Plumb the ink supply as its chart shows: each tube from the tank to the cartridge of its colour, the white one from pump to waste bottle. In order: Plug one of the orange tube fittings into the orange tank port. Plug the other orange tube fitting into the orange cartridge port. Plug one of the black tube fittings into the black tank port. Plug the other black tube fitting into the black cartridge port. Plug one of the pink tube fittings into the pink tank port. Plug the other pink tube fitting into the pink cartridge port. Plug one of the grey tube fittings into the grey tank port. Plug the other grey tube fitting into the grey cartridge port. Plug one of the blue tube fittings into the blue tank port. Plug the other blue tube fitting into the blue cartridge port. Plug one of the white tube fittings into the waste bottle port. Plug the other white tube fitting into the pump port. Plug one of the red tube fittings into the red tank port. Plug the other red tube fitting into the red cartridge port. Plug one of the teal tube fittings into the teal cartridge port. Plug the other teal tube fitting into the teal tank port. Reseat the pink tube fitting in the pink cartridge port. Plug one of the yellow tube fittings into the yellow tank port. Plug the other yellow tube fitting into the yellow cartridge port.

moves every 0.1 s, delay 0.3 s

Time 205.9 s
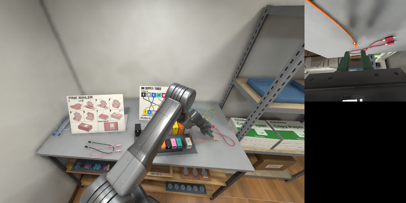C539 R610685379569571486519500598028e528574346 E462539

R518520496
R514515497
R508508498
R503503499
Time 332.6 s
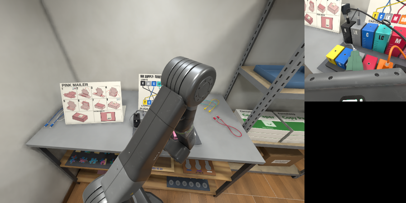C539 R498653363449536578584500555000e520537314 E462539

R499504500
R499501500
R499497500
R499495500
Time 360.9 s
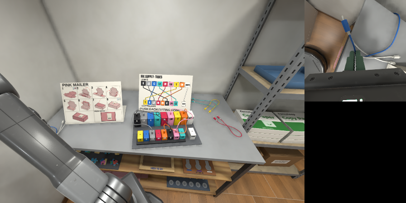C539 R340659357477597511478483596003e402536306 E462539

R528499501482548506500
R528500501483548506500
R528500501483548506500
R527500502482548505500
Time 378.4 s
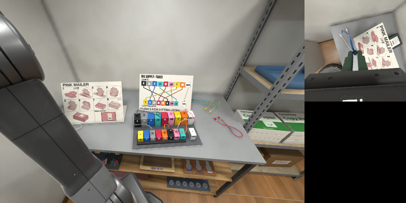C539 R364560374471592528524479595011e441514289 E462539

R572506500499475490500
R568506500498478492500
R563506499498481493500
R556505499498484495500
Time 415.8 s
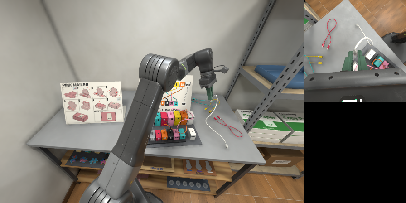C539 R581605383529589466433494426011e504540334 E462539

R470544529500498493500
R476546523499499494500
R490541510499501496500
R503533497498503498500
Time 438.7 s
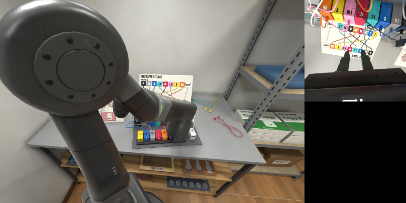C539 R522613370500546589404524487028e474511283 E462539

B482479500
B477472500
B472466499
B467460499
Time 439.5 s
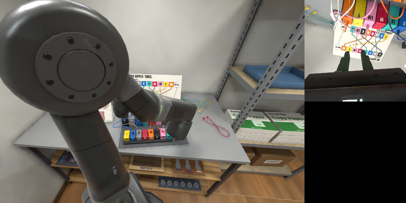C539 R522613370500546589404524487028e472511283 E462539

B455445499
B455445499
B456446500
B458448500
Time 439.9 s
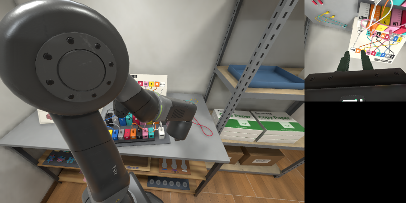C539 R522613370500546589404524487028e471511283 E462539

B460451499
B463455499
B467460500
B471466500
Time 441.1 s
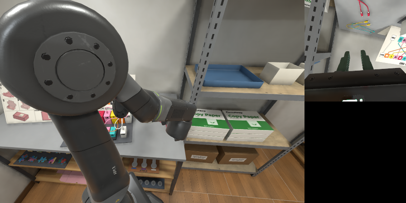C539 R521613370500546589404524487028e474511282 E462539

E503501
E521504
E551510
E582515
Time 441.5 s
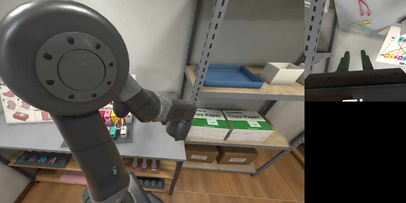C539 R522613370500546589404524487028e474511283 E462539

E600519
E598518
E574514
hold
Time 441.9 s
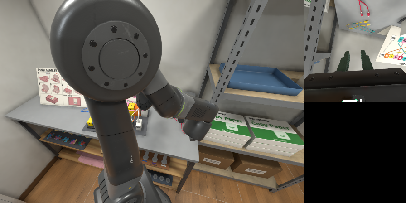C542 R560611358524546585404524514028e491510287 E478542

hold
hold
hold
hold
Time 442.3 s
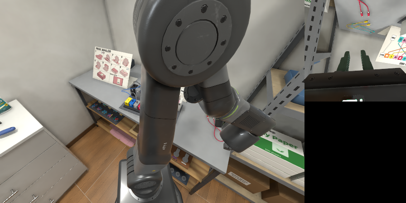C545 R590610339544546577410524537028e506509287 E492544

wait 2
R499505504500499501500
R500512508499498503500
R503523516499496505500
R504533522499495507500
R505544529498493510500
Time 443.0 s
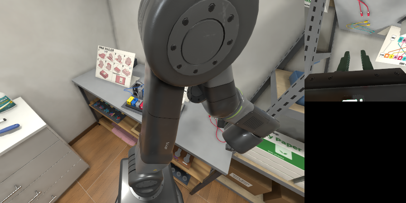C545 R591611339544547577410523538028e507509287 E493544

R506551534497492510500
R506555536497492510500
R505554535498492509500
R504548530499494507500
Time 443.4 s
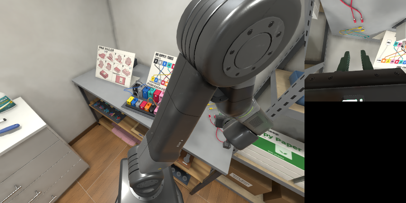C545 R593625347533552578406514531028e524514293 E493544

R503540524499495505500
R502527516
R501516509499499501500
R500507504
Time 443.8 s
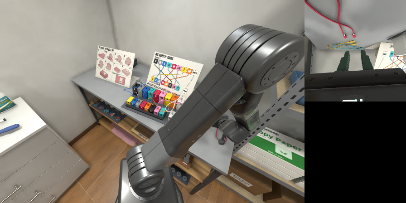C545 R596647362517558580402502520028e548527304 E493544

hold
hold
hold
R500501502
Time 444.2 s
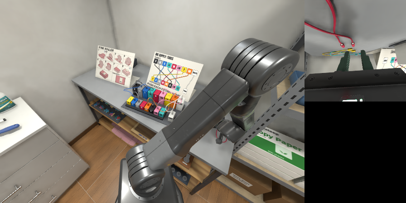C545 R597656367513559579401500517028e555533309 E493544

R502505506
R505510513501500499500
R507514519
R506517521
R504516521
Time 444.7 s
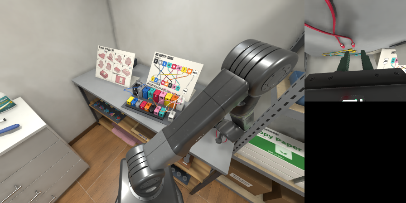C545 R598657368513559579401500517028e556534310 E493544

R502511515501500500500
R501506510
R500503504
hold
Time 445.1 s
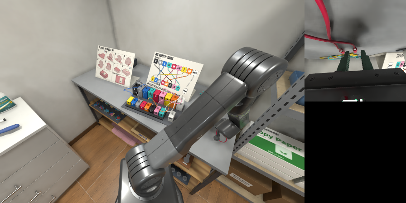C545 R601664377514559580401500517028e562542317 E493544

hold
R499499499500500500472
hold
hold
hold
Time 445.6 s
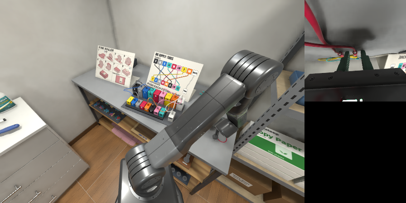C545 R601666379514558580401500517028e563543318 E493544

hold
hold
hold
hold
R500497500
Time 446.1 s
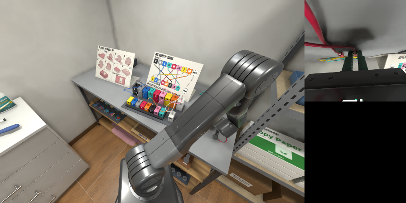C545 R601666379513558580401500517011e563543318 E493544

R500494500500500499500
R499488499
R498482499501499499500
R498475498502498499500
R499469498502497498500
R499462497502497498500
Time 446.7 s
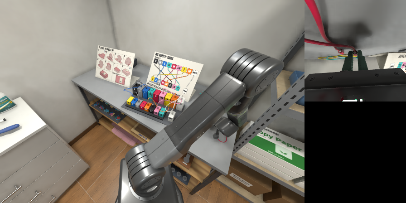C545 R601663379514558580401501517011e561541317 E493544

R499456497502496498500
R498449496502495498500
R498444496502494497500
R498438495501493496500
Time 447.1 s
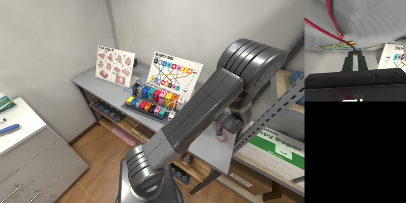C545 R601651378512556582401503513011e554533313 E493544

R498433495500492495500
R498430494498491495500
R497431494497491495500
R497431494495492494500
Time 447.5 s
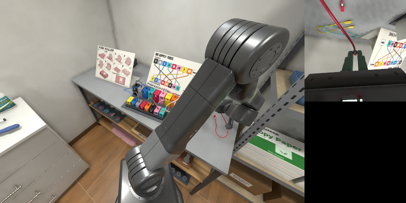C545 R600627376508553584400507505011e540522307 E493544

R495432495493493494500
R489436496491494494500
R484442497489495495500
R478449499488496496500
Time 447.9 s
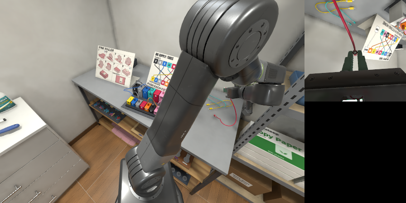C545 R600598374501557582401514492011e523514300 E493544

R473456501487496497500
R466464503487496498500
R461470504487496499500
R459477505487496499500
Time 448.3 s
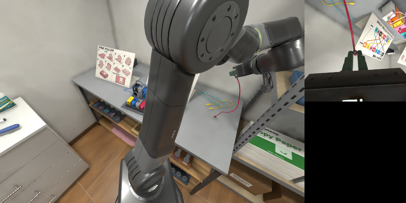C545 R592571372500571571404519481011e506509295 E493544

R459483506488496499500
R459491507489496499500
R460496507490496500500
R463501506491495500500
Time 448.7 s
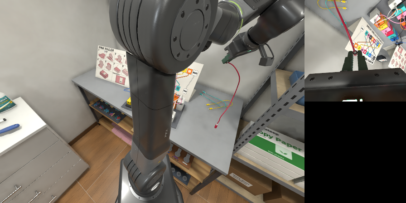C545 R579560374498582558405517473011e499508292 E493544

R468504505493495500500
R474504505494496500500
R480503504495497501500
R487502502
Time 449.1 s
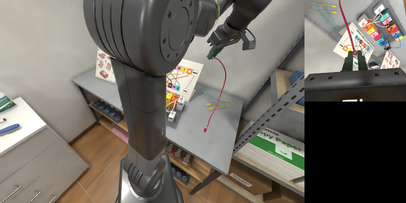C545 R561558377495590543408513464011e494508289 E493544

R492501501499499500500
hold
R498500500
hold
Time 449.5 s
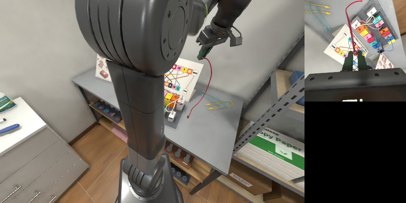C545 R554559379493592538409510460011e493508289 E493544

hold
hold
hold
hold
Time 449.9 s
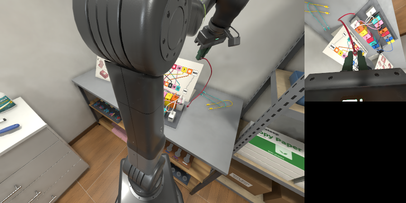C545 R553559379493592537409510460011e493508289 E493544

hold
hold
hold
hold
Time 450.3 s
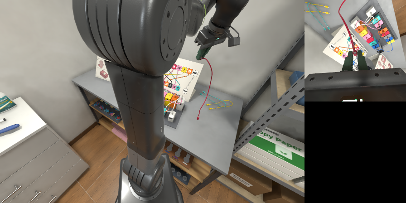C545 R553559379493592537409510460011e493508289 E493544

hold
hold
hold
hold
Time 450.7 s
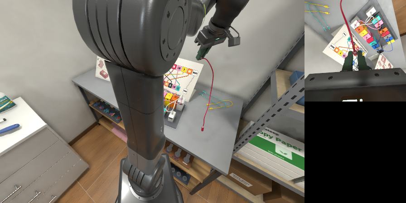C545 R553559379493592537409510460011e493508289 E493544

hold
hold
hold
hold
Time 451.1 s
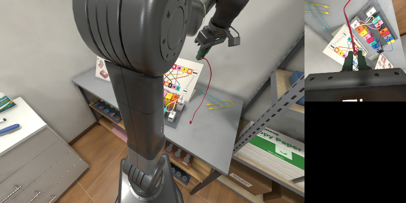C545 R553559379493592537409510460011e493508289 E493544

hold
hold
hold
hold
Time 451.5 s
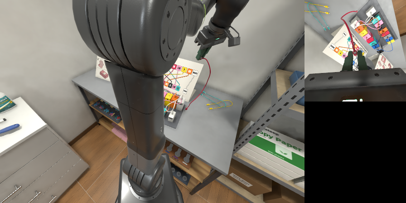C545 R553559379493592537409510460011e493508289 E493544

hold
hold
hold
hold
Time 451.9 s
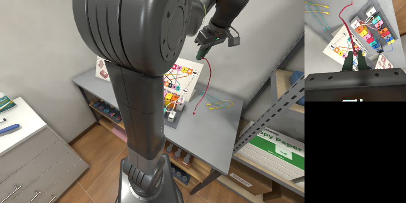C545 R553559379493592537409510460011e493508289 E493544

hold
hold
hold
hold
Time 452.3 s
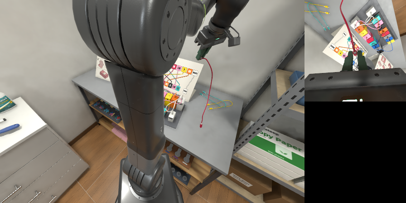C545 R553559379493592537409510460011e493508289 E493544

hold
hold
hold
hold
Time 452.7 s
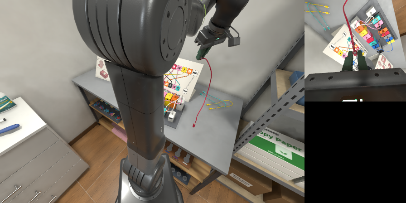C545 R553559379493592537409510460011e493508289 E493544

hold
hold
hold
hold
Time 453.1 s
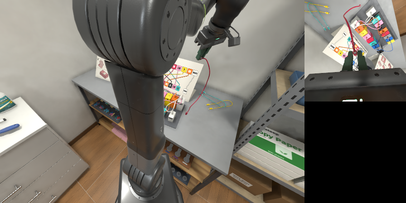C545 R553559379493592537409510460011e493508289 E493544

hold
hold
hold
hold
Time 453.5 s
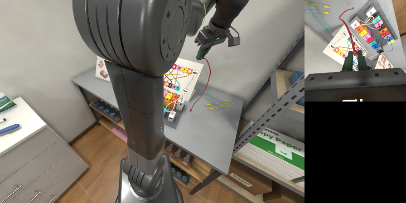C545 R553559379493592537409510460011e493508289 E493544

hold
hold
hold
hold
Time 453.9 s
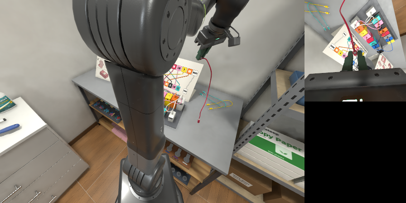C545 R553559379493592537409510460011e493508289 E493544

hold
hold
hold
hold
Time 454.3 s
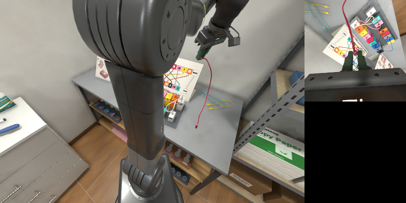C545 R553559379493592537409510460011e493508289 E493544

hold
hold
hold
hold
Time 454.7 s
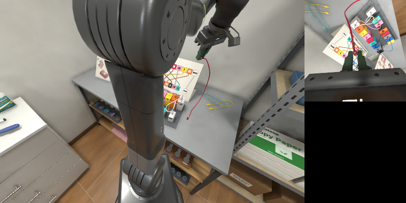C545 R553559379493592537409510460011e493508289 E493544

hold
hold
hold
hold
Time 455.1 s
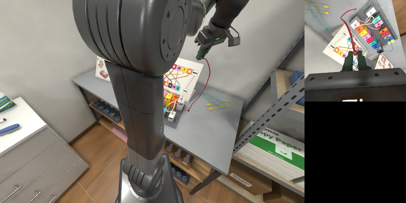C545 R553559379493592537409510460011e493508289 E493544

hold
hold
hold
hold
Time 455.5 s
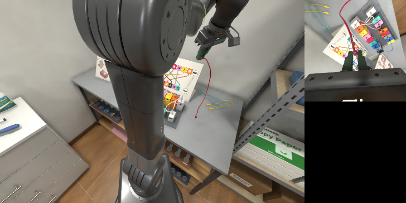C545 R553559379493592537409510460011e493508289 E493544

hold
hold
hold
hold
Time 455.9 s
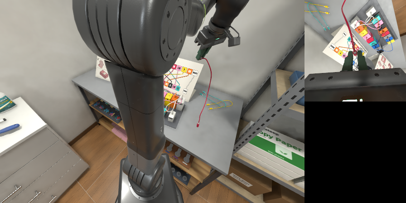C545 R553559379493592537409510460011e493508289 E493544

hold
hold
hold
hold
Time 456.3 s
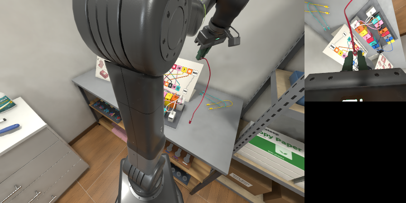C545 R553559379493592537409510460011e493508289 E493544

hold
hold
hold
hold
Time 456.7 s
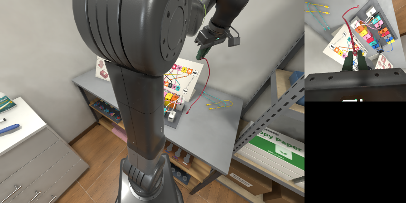C545 R553559379493592537409510460011e493508289 E493544

hold
hold
hold
hold
